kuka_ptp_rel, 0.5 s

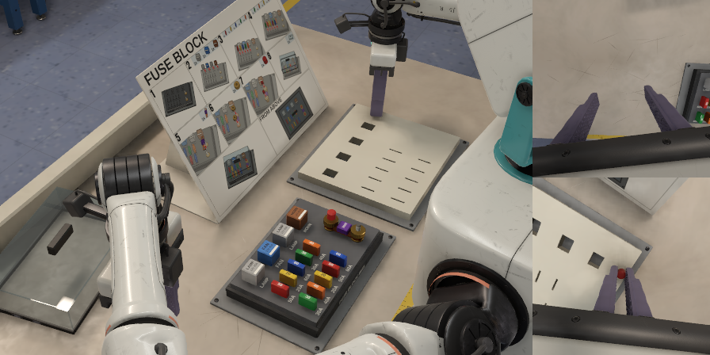R joints 80 60 -79 79 -95 91 -11, 511 -423 16, 0 0 -100, 49 -87 0, 14. L joints 136 67 -124 113 -71 91 60, 391 334 146, 0 -1 -100, 32 -95 0, 80. Torso joints 297. Base. Camera -100 726 953, 46 -59 -66, -79 -62 0

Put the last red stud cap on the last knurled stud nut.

R: PTP_REL {A1 2.38, A2 0.40, A3 1.05, A4 2.55, A5 0.77, A6 3.47, A7 2.10}
R: GRIP(0.4)
